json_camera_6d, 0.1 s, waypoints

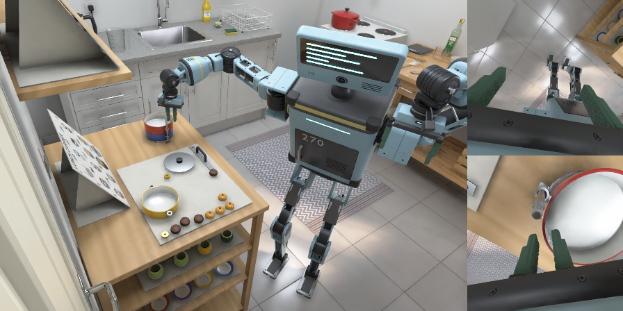R -300 -180 1610, -7 79 61, -99 -13 6, 20. L 481 -12 930, -6 79 61, -85 -37 39, 110. Base. Camera 970, 6 -79 -62
{"right": {"position": [-0.300, -0.180, 1.610], "rotation": [-0.132, 0.603, -0.787, -0.989, -0.133, 0.064], "gripper": 0.020}, "left": {"position": [0.481, -0.012, 0.930], "rotation": [-0.531, 0.496, -0.687, -0.845, -0.368, 0.387], "gripper": 0.110}, "base": [0.000, 0.000, 0.000]}

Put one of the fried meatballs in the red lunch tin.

{"right": {"position": [-0.292, -0.211, 1.577], "rotation": [-0.132, 0.602, -0.788, -0.989, -0.136, 0.062], "gripper": 0.046}, "left": {"position": [0.481, -0.012, 0.930], "rotation": [-0.531, 0.497, -0.686, -0.846, -0.367, 0.388], "gripper": 0.110}, "base": [0.000, 0.000, 0.000]}
